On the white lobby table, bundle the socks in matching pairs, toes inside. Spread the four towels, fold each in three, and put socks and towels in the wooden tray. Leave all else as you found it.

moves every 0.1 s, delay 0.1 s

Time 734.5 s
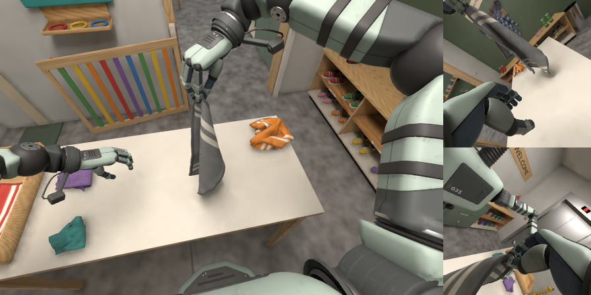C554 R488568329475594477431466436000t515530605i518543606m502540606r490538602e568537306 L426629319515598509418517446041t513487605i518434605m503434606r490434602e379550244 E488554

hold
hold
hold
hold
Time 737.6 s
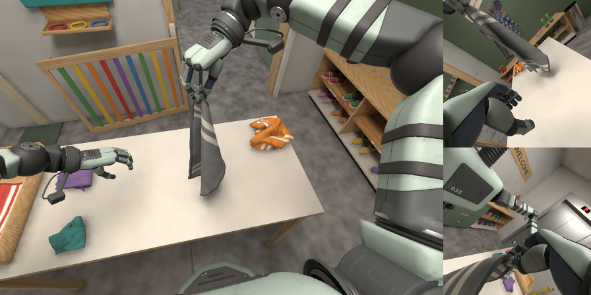C554 R488568329475594477431466436000t515530605i518543606m502540606r490538602e568537306 L426629319515598509418517446041t513487605i518434605m503434606r490434602e379550244 E488554

hold
hold
hold
hold
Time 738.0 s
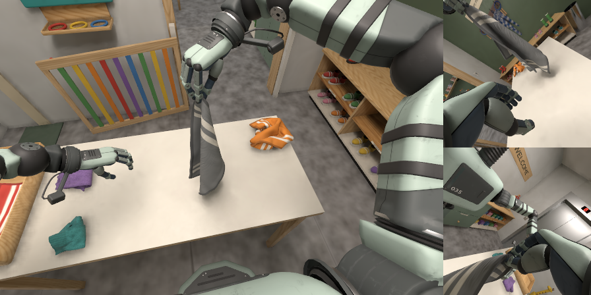C554 R488568329475594477431466436000t515530605i518543606m502540606r490538602e568537306 L426629319515598509418517446041t513487605i518434605m503434606r490434602e379550244 E488554

hold
hold
hold
hold
L506501499498495495500t500498500i500501500m501502500r500501500
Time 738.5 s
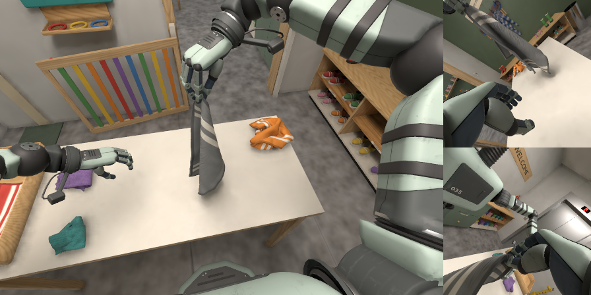C554 R488568329475594477431466436000t515530605i518543606m502540606r490538602e568537306 L426629319515598509418517446041t513487605i518434605m503434606r490434602e379550244 E488554

L510503500496490490500m501501500r500503500
L512504500495488487500t500492499i499504500m500503499
L513504500495489487500t500498500i500501500r500501500
L513504500495489487500t500497500i500502500r500501500
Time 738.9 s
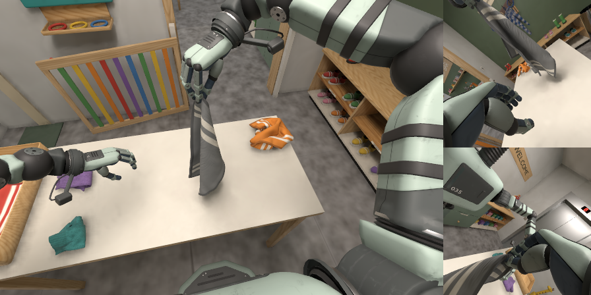C554 R488568329475594477431466436000t515530605i518543606m502540606r490538602e568537306 L430630320527596507429525434034t513483605i518437605m503436605r490436602e378556244 E488554

L513504500495488487500t500501500m500501500
L512504500494488488500
L513504499495489488500
L513504499495489487500
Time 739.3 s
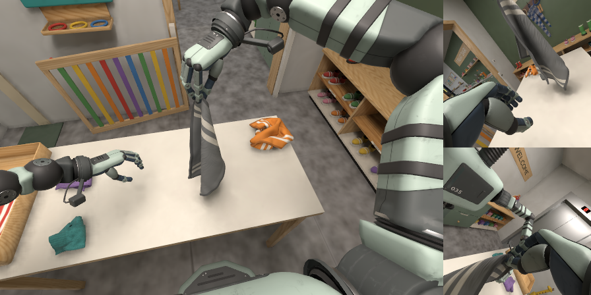C554 R488568329475594477431466436000t515530605i518543606m502540606r490538602e568537306 L435632320542591505444530423033t513483605i518437605m503437605r490437602e377560243 E488554

L512505499495488487500
L512505500495488488500
L513505499495488488500
L513504499495489487500
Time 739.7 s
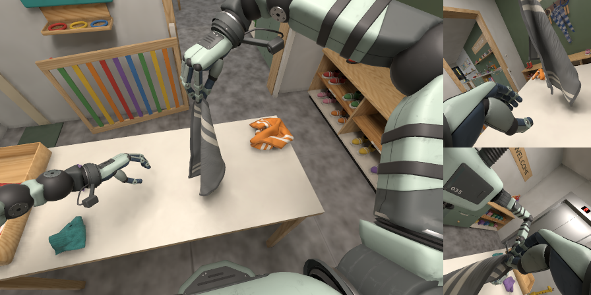C554 R488568329475594477431466436000t515530605i518543606m502540606r490538602e568537306 L441634320557582507464532412033t513483604i518438605m503438605r490437602e376565243 E488554

L513504499495489487500
L513505499495488487500
L513505499495488488500
L514505499495488487500
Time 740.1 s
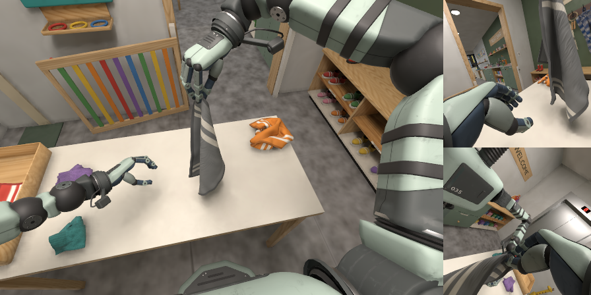C554 R488568329475594477431466436000t515530605i518543606m502540606r490538602e568537306 L446636320569571512486530406033t513483604i518438605m503438605r490437602e375570245 E488554

L514504500495489487500
L513505499494489487500
L513505499495488488500
L513505499495488488500
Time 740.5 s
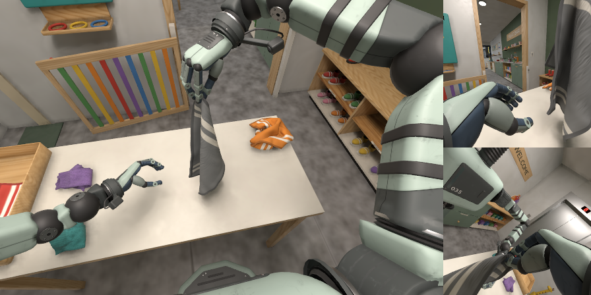C554 R488568329475594477431466436000t515530605i518543606m502540606r490538602e568537306 L452638321579558519507522403033t513483604i518438605m503438605r490437602e376576248 E488554

L513505499495489488500
L514505498495488487500
L514505498495488487500
L514505499495488487500
